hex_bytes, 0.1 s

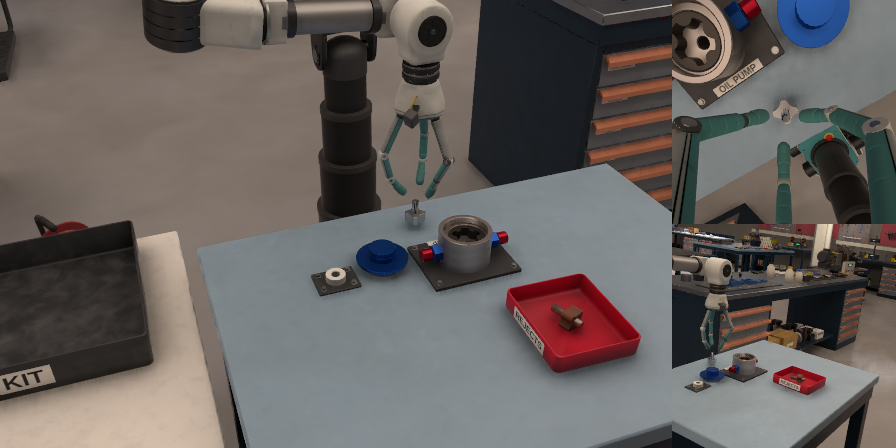R 120 648 1061, 0 100 0, -70 0 71, 38, tips 0 -25 200, 22 13 199, -22 12 199. Camera 730, -2 56 83, 100 4 0

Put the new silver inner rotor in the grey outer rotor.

800800800800800800C91800800800800800800800800800
